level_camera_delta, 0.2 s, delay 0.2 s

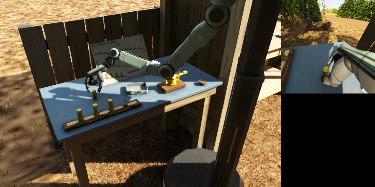R -309 729 1214, -7 88 -47, -99 0 14, 28, tips 20 24 149, 20 89 150, 8 52 89, -13 48 80. Base. Camera 1641, -1 53 85, 100 2 0

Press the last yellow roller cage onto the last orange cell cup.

R500472498533500496499t500500500i500499500m500500500r500500500 B500500500
